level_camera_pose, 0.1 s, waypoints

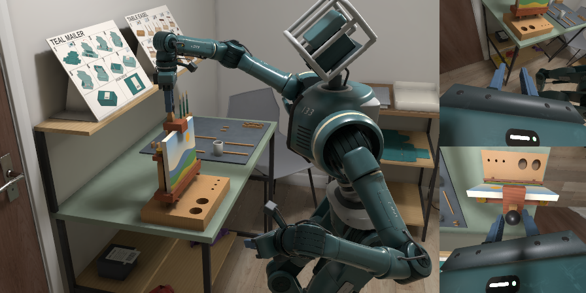R -176 473 1451, -1 100 1, -2 1 -100, 38. L 70 668 967, -48 48 73, 83 1 55, 32. Base. Camera 835, -1 39 92, 100 3 0
R456618613499600501498501400038 L518667492452548573583501555032 B500500500

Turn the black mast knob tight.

R456618613499600501497501400000 L518667492452549573584500555032
